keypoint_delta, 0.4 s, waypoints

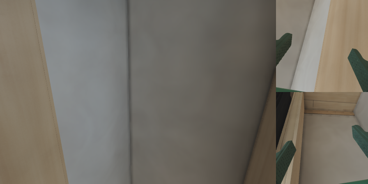R 282 518 72, 6 93 37, -99 0 17, 104. L -463 457 152, 14 74 65, -98 0 21, 104. Base. Head 10 14. Camera 1898, 0 25 97, 100 0 0

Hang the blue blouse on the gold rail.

R500500500 L500500500 B492371483 E500500
